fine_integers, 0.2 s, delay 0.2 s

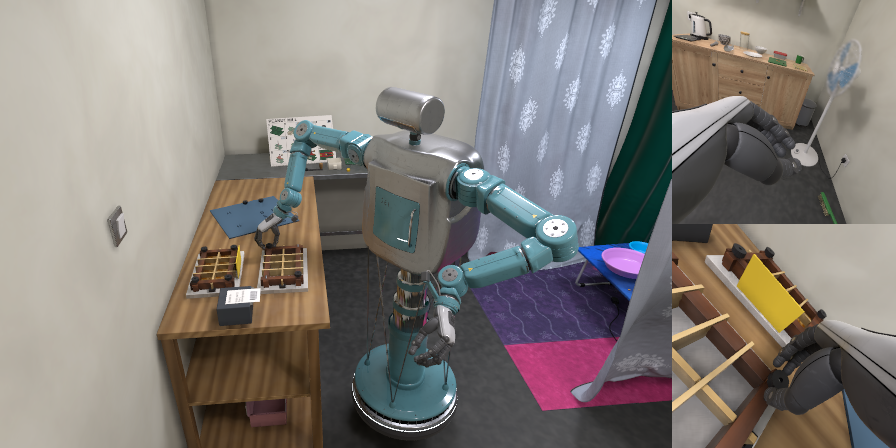R 339 -494 64, 1 0 -100, 89 -45 1, 29, tips 15 26 124, 24 69 126, 6 69 125. L 505 423 222, 78 -25 -57, -31 -95 0, 13, tips 15 -33 124, 21 -61 125, 4 -61 125. Base. Camera 1190 925 1020, -58 -67 -47, -75 66 -1
33858,-49351,6398,26739,16381,63,2865,1503,2555,12383,2444,6916,12557,577,6923,12514,50540,42297,22153,26279,-4121,13735,1310,1492,-3292,12395,2124,-6109,12514,424,-6095,12512,0,0,0

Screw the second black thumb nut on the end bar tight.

33736,-49408,6384,16943,26510,62,2884,1483,2546,12384,2344,6916,12557,664,6923,12514,50542,42284,22151,26284,-4121,13728,1289,1501,-3269,12399,2121,-6084,12513,423,-6044,12516,1,0,-1
